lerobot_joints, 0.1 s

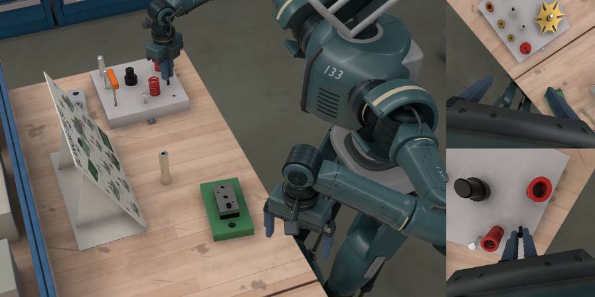R joints 71 90 -82 102 -92 79 -110, 360 -496 75, 0 0 -100, -84 -54 0, 11. L joints 101 82 -80 121 -77 107 -98, 338 360 244, -1 -2 -100, 66 -75 1, 110. Torso joints 428. Base. Camera 769 1204 1343, -24 -70 -67, -94 34 -3
{"right_j1.pos": 70.6, "right_j2.pos": 90.4, "right_j3.pos": -81.6, "right_j4.pos": 102.4, "right_j5.pos": -92.3, "right_j6.pos": 79.1, "right_j7.pos": -110.4, "right_grip.pos": 10, "left_j1.pos": 101.2, "left_j2.pos": 82.3, "left_j3.pos": -79.9, "left_j4.pos": 120.7, "left_j5.pos": -76.5, "left_j6.pos": 106.9, "left_j7.pos": -98.2, "left_grip.pos": 100, "t1.pos": 428.2, "forward.pos": 0.0, "left.pos": 0.0, "turn_left.pos": 0.0}

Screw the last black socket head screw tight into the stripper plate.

{"right_j1.pos": 72.8, "right_j2.pos": 90.7, "right_j3.pos": -78.4, "right_j4.pos": 105.9, "right_j5.pos": -91.4, "right_j6.pos": 84.5, "right_j7.pos": -111.8, "right_grip.pos": 7, "left_j1.pos": 101.2, "left_j2.pos": 82.4, "left_j3.pos": -79.9, "left_j4.pos": 120.7, "left_j5.pos": -76.5, "left_j6.pos": 106.9, "left_j7.pos": -98.3, "left_grip.pos": 100, "t1.pos": 428.1, "forward.pos": 0.1, "left.pos": 0.0, "turn_left.pos": 0.0}
